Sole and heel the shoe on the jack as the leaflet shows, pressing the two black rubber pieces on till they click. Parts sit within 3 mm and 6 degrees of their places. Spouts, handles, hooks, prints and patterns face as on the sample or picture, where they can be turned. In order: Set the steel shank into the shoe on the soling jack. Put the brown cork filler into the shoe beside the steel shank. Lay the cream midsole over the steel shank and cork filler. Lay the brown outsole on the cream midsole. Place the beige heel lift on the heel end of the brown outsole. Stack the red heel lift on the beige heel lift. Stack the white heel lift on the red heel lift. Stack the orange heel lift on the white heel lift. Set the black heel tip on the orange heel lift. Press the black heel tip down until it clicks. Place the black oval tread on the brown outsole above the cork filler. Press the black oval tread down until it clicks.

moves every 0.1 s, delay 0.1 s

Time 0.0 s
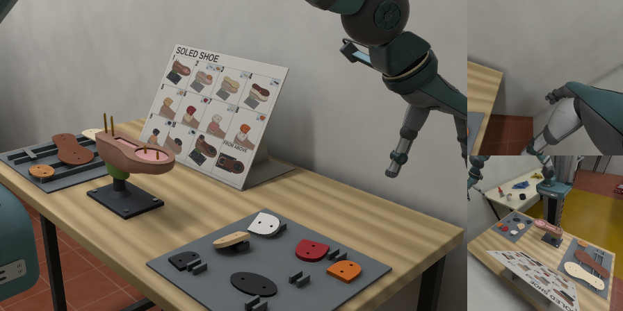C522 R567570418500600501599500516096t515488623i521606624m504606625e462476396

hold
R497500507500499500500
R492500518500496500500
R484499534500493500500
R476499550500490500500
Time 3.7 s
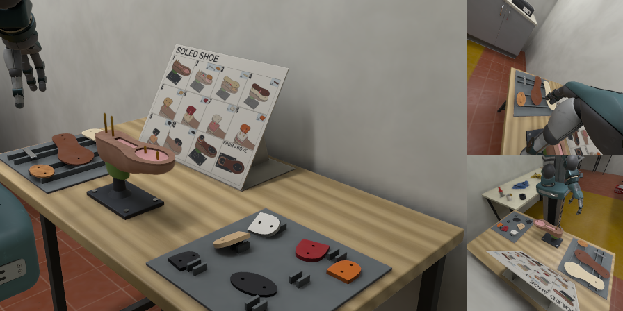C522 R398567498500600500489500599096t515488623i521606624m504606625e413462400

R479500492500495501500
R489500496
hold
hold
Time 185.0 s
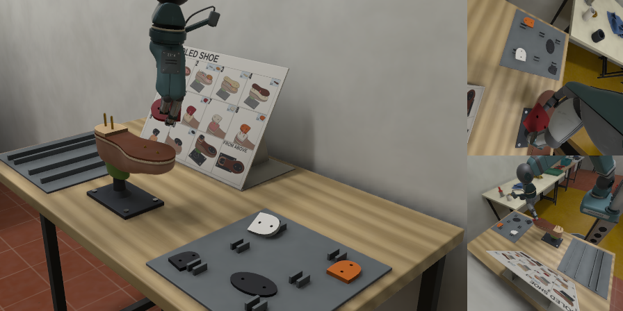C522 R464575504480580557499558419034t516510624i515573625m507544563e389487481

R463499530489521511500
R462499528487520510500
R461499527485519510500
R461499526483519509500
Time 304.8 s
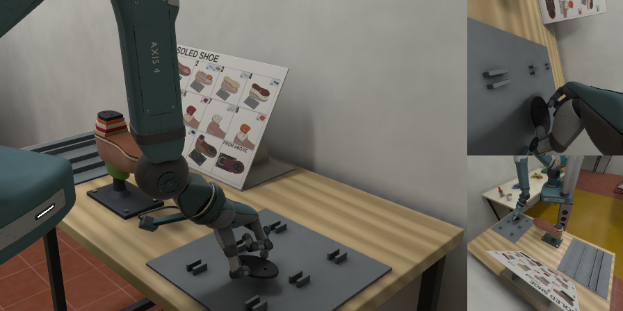C522 R509618438542586473554500584028t516517607i516576608m506545564e457483419

R497457538503495504500
R496457540502495504500i501494498m500500499
R495457540502495504500
R493457541503495504500
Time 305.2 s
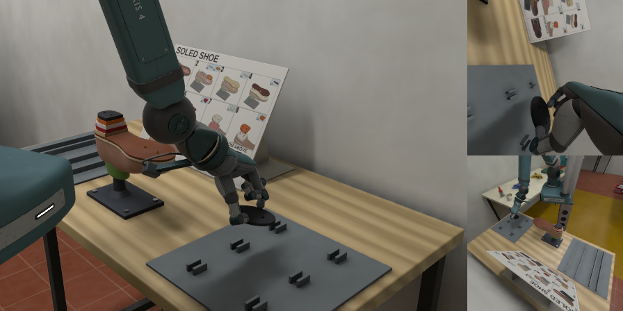C522 R508601453539589478548500587028t516517607i516576608m506545564e441472418

R491457541503496504500
R489458540502496504500
R490464534501496504500
R491472527501497503500
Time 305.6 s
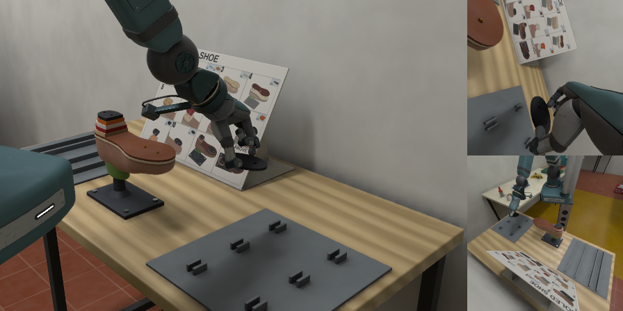C522 R504584469535592483543500590028t516517607i516576608m506545563e430467415

R494484516
R497494507
hold
hold
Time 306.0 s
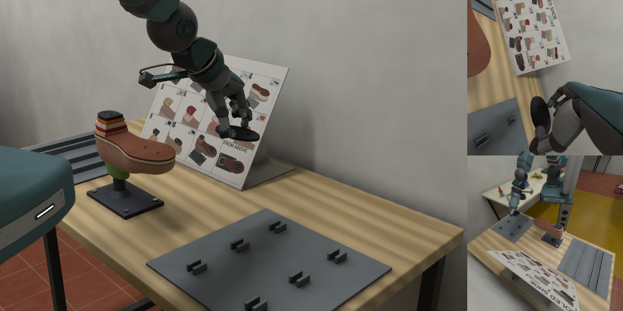C522 R503578474534593485541500591028t516517607i516576608m506545563e428466415

B500500499
B500500491
R500500500 B500500476
R501500499 B500500458
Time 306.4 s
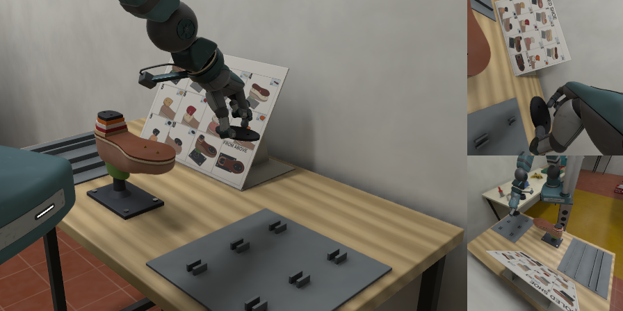C522 R503579473533593484542500591028t516517607i516576608m506545563e428466414

B500500443
B500500432
R500500499 B500500428
B500500428
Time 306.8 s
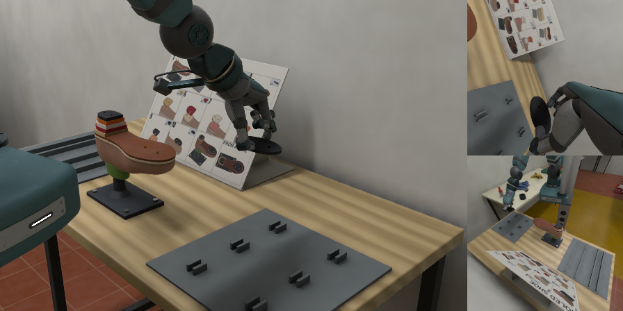C522 R514579453530593479557500582028t516517607i516576608m506545563e430466407

B500500434
B500500444
B500500459
R500499501 B500500476
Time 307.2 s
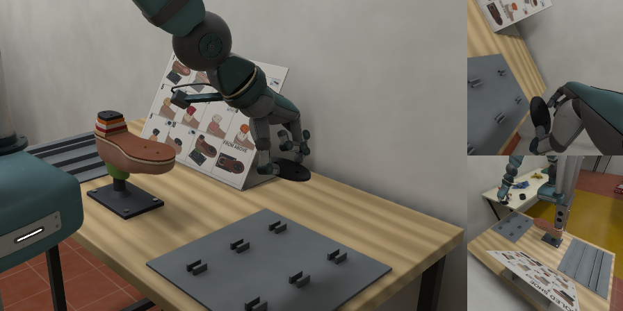C522 R521579430526593474571500571028t516517607i516576608m506545563e430466400

B498500491
R500500501 B492500500
R499500501 B483500501
B472500501
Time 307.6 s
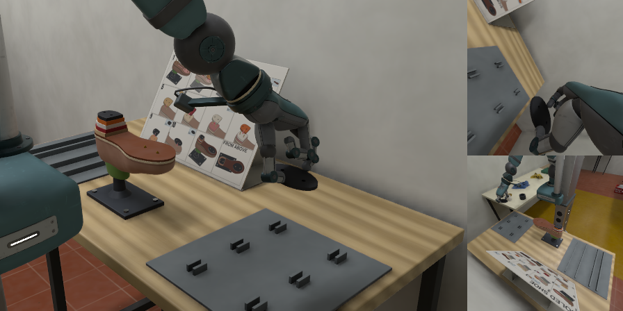C522 R521579428525593473572500569028t516517607i516576608m506545563e428466402

B463500500
B454500500
B446500499
B439500499
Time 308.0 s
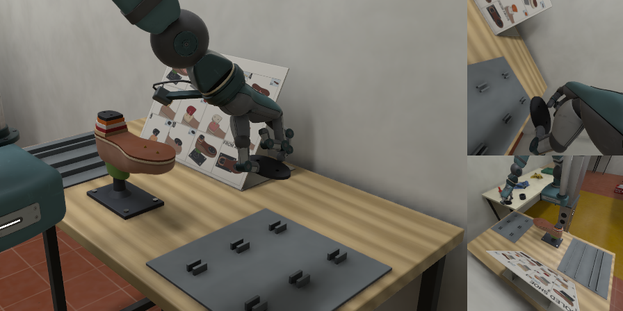C522 R510579440525593473572500569028t516517607i516576608m506545563e416466415

B434500499
B430500499
B428500499
B427500499
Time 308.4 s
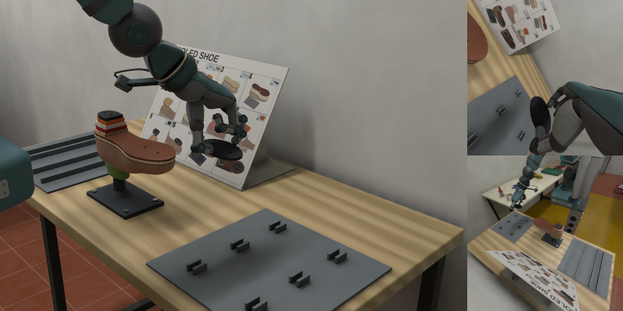C522 R491579459525593473573500569028t516517607i516576608m506545563e396466435

B427500500
B428500499
B431500499
B436500499
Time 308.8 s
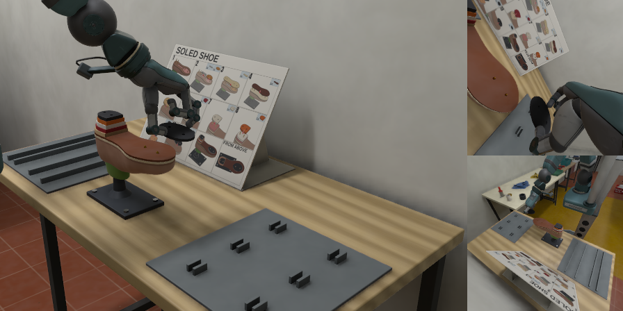C522 R470579481525593473573500569028t516517607i516576608m506545563e376466456

R500500499500500500500 B442500500
B449500500
B457500500
R501500500 B467500499
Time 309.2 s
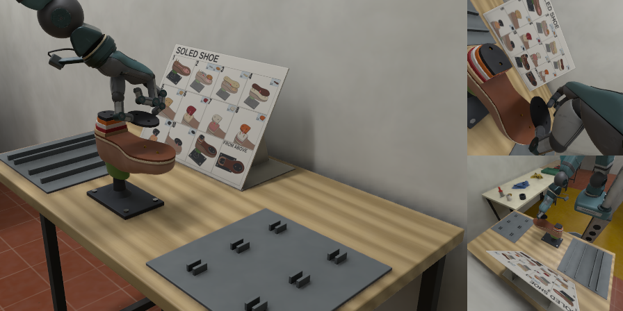C522 R454578497525593473573500569028t516517607i516576608m506545563e361466472

B476500499
B486500500
hold
hold
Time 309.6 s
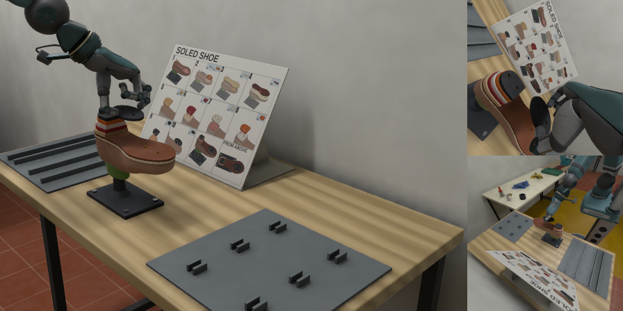C522 R448578504525593473573500569028t516517607i516576608m506545563e356466477

hold
hold
hold
R509508491498500499500
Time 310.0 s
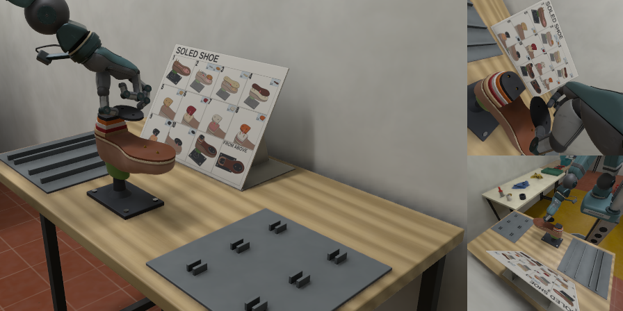C522 R448579504525593473573500569028t516517607i516576608m506545563e357466477

R520516481496499497500
R528523473494499496500
R529525471493499496500
R519521477495499497500
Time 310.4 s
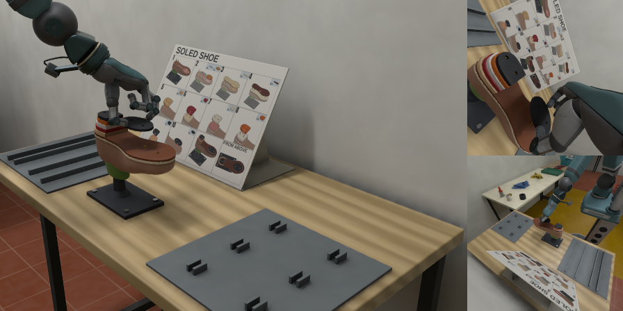C522 R457585496529590467572502569028t516517607i516576608m506545563e367471477

R509514488
R503506496499500499500
R501502498
hold
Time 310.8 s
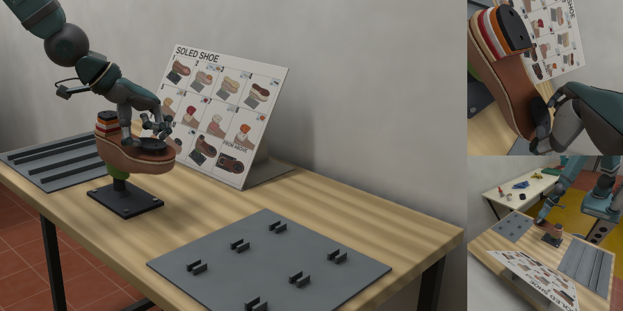C522 R461590491531588464572503569028t516517607i516576608m506545563e371473477

hold
hold
R500501500
R500502499
R500503499
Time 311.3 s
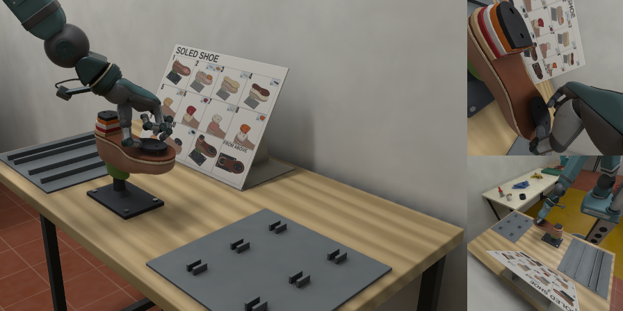C522 R461591491531588464572503569028t516517607i516576608m506545563e372474477

R500503500
R500503500
R500502500
hold
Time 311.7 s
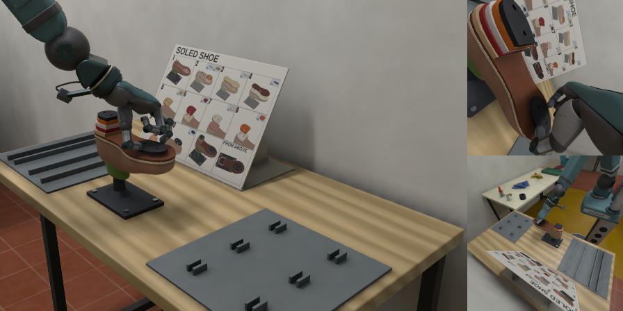C522 R461592491531588464572503569028t516517607i516576608m506545563e373474477

R499501500
hold
hold
R500500500t500504499i501496499
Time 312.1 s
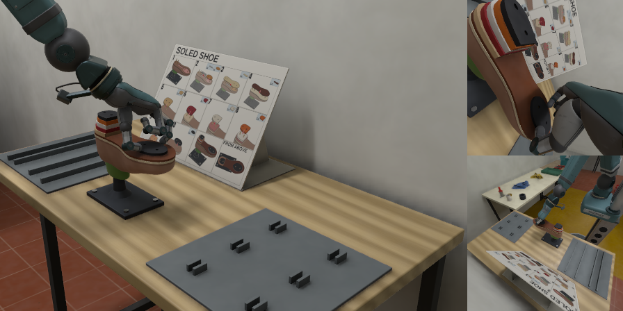C522 R461592491531588464572503569028t515517607i516576608m506545563e373474477

Rt500501500i500498500
R500500500499499500500t500499500i500501500
Rt499497501i499503501
R500500500500500500500t499495504i499506505
Rm500499505
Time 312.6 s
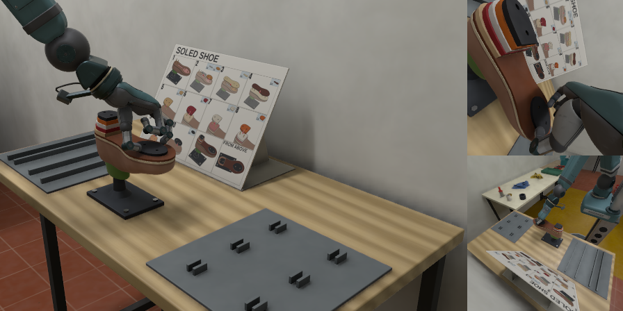C522 R461592491531588464571503570032t515515609i515579610m506545563e373474477

Rt500497503m500498507
Rm500498508
Rm500500506
hold
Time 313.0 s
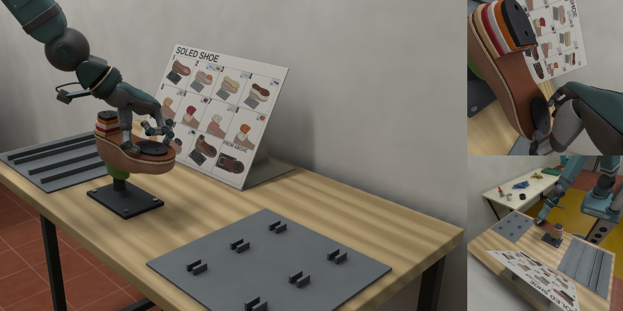C522 R461592491531588464572503570035t515512612i515581612m506543572e373474477

R500500500m500501502
R499498500
R499497500m500500501
R499497500
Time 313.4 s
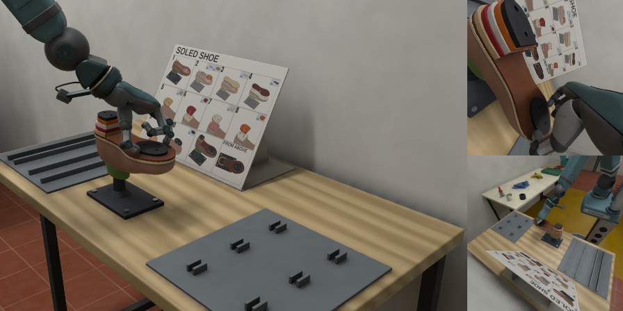C522 R461591491531588464572503570036t515512612i515582613m506544574e372474477

R499497501
R499495501
R499491501
R499485501500500500500
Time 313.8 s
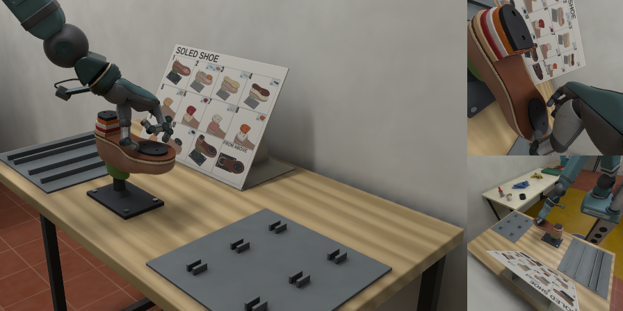C522 R460589492531588464571503570036t515512612i515582613m506544574e370473477

R499481502
R499482502
R500487501
R500493500
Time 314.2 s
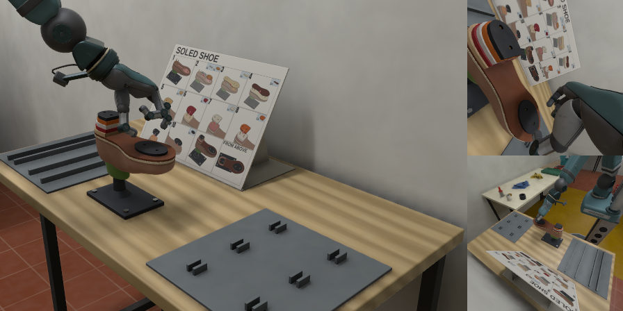C522 R460583492531588465571503570036t515512612i515582613m506544574e366470476

hold
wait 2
Rt505502501i500503501m500500501
Rt528516503i501518503m499499515
Rt549537495i503540498m497529546
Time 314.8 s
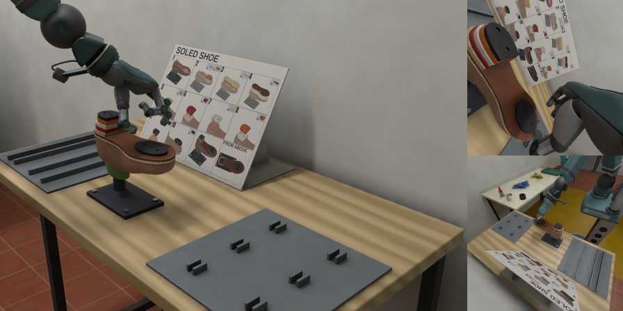C522 R460582492531588465571503570036t518513612i515584614m506543575e365470476

Rt550557480i506548490m497581544
Rt527567466i508541482m499602514
Rt497559464i509520488m501578486
Rt483538477i506508493
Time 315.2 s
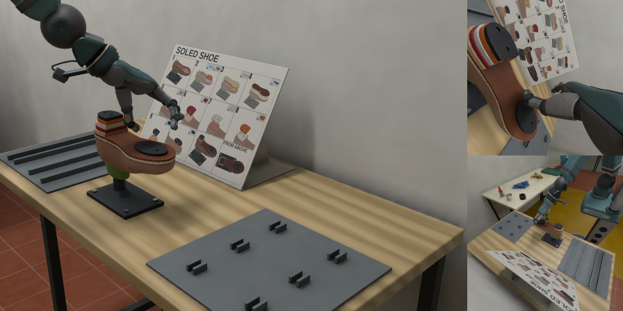C522 R460582492531588465571503570042t576576590i522637603m503630620e365470476

Rt487515492i502498502m500508494
Rt494496505i494478518m499479513
Rt492479513i491446528m499431515
Rt482465513i492421521m501403482
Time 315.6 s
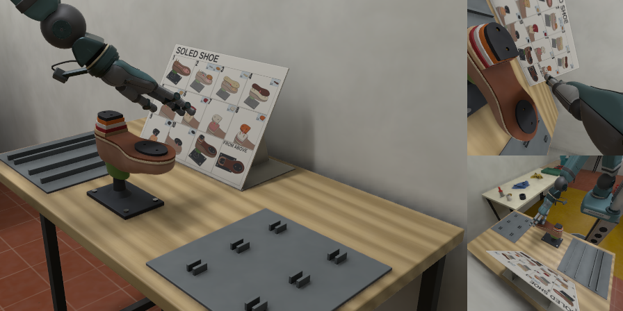C522 R460582492531588465571503570018t559598579i522629611m504635617e365470476

Rt470456502i498429507m503423455
Rt472463495i501458498m502464454
Rt479476492m501493477
Rt489488498i500495498m500499492
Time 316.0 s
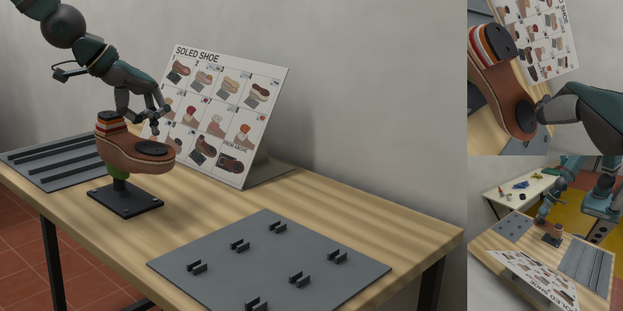C522 R460582492531588465571503570000t530552585i517551625m506544579e365470476

Rt496497498i499500500m500500497
R500503500t498498498i500498499
R500508500
R500513501500499500500i500499500
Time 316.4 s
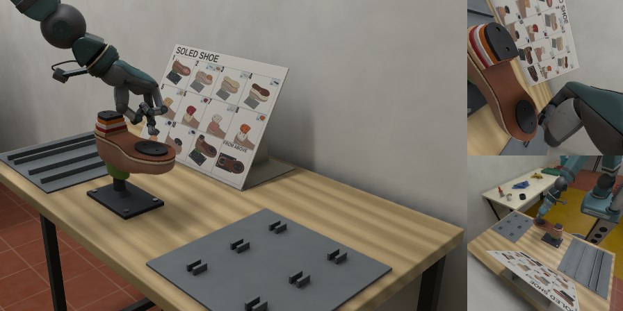C522 R460583492531588465571503570000t522545581i517548624m506544574e366470476

R501515501
R501515500
R500513499500500500500i500499500
R499511499
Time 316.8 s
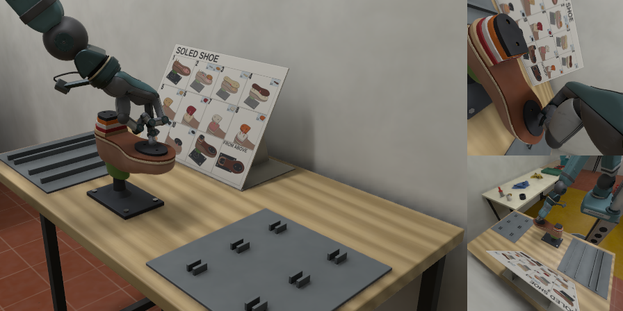C522 R461588493532588465571503570000t521544580i517547624m506544574e370472477

R498514499
R498515499
hold
hold
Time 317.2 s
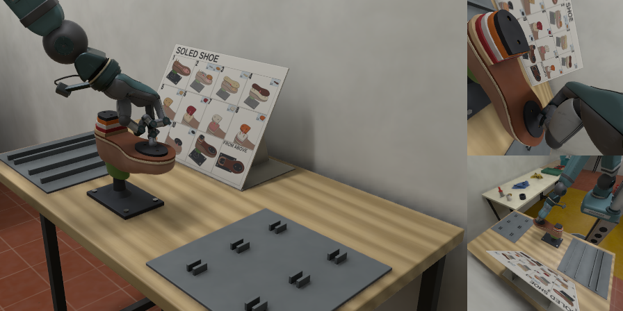C522 R461588493533587465571501571000t521544580i517546624m506544574e370473477

R498510498i500502501
R497505498
R498496498i500503501
R499488499
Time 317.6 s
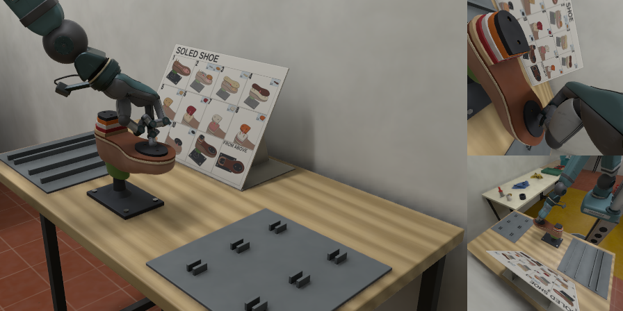C522 R461588493532588465571502570000t521544580i517548625m506544574e369472477

R500483500
R499483500i499500500
R499479499
R497471499
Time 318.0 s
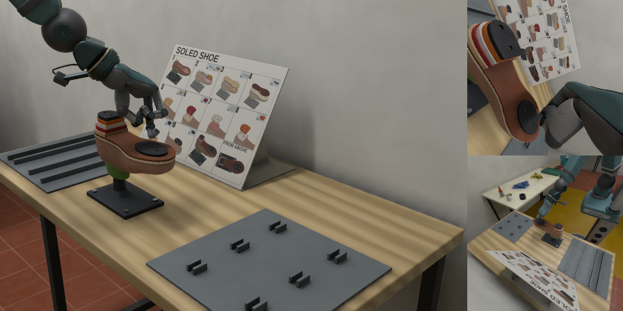C522 R460582492532588465571503570000t521544580i517548625m506544574e364470476

R484464497
R469463494
R457465492
R453468491
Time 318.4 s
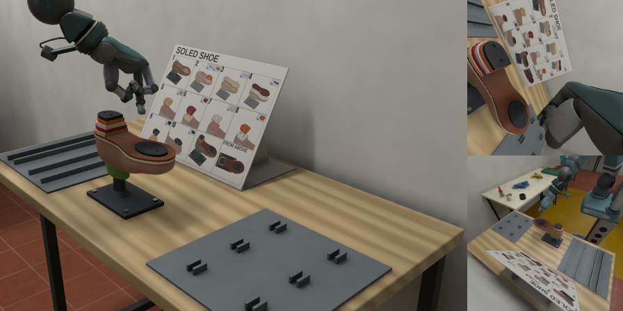C522 R452568491532588465571503571000t521544580i517548625m506544574e347463472

R458474492
R467480494
R481490496
R493497498
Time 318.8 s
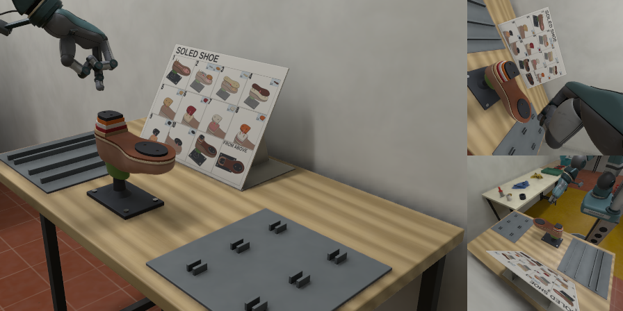C522 R436558488532588465571502571000t521544580i517548625m506544574e329461468

hold
hold
hold
Rt500500507i499508502m500500504
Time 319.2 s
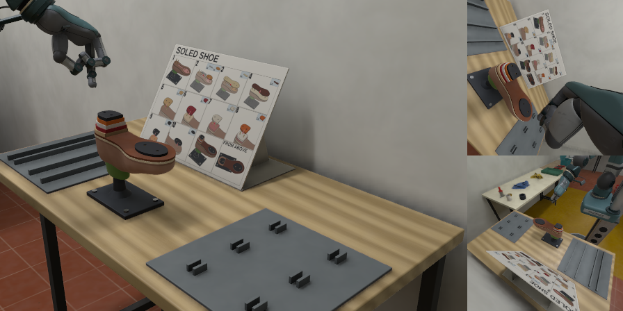C522 R436558488532588465571503571000t521544580i517548625m506544574e329461468

Rt498492528i499526504m499504521
Rt496469542i500546502m498526543
Rt495450535i503548499m498552545
Rt496452516i501534495m499552528
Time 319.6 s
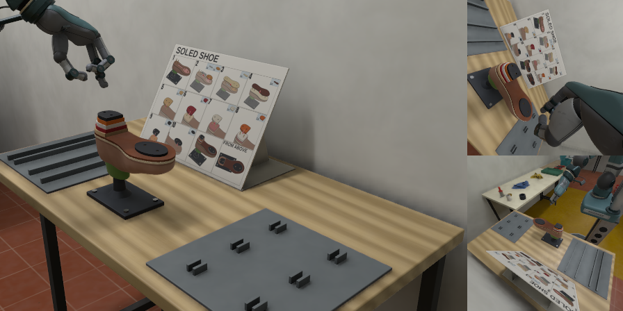C522 R436558488531588465571503571043t517519622i517588628m504566617e329461468

Rt498474502i503515496
Rt499488499i503508498m500517500
Rt500495499m500510499
Rt500496499
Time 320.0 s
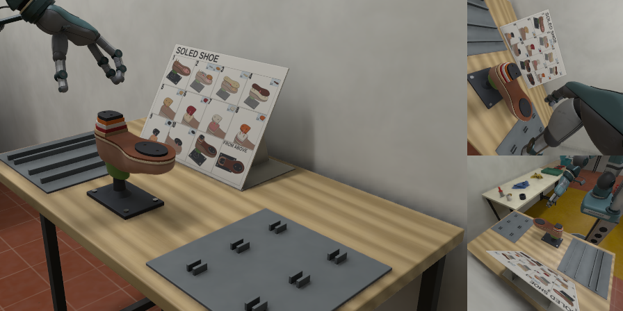C522 R436558488531588465571503571096t515490624i520603625m504603625e329461468

Rm500503500
hold
Rt500499500
hold
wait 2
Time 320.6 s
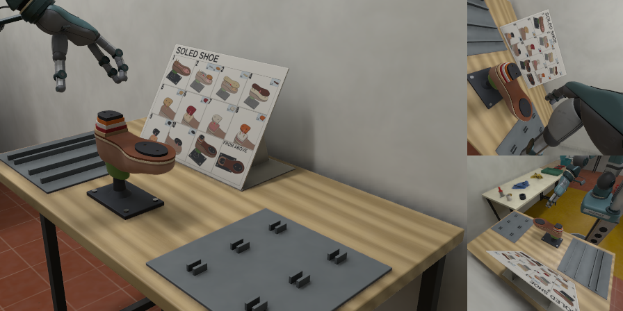C522 R436558488531588465571503571096t515487623i521605625m504606625e329461468

hold
hold
hold
hold
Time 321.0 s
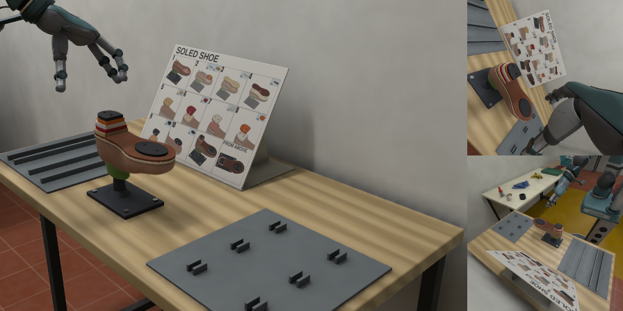C522 R436558488531588465571503571096t515488623i521605625m504606625e329461468

hold
hold
hold
hold
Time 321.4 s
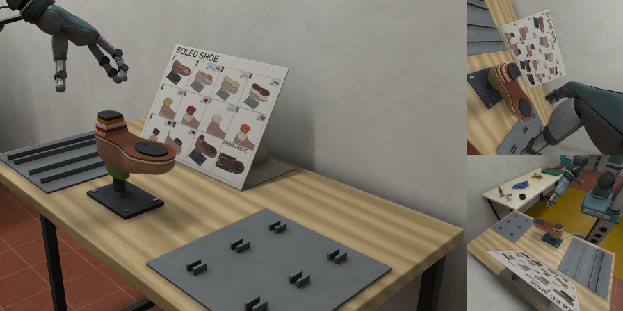C522 R436558488531588465571503571096t515488623i521605625m504606625e329461468

done
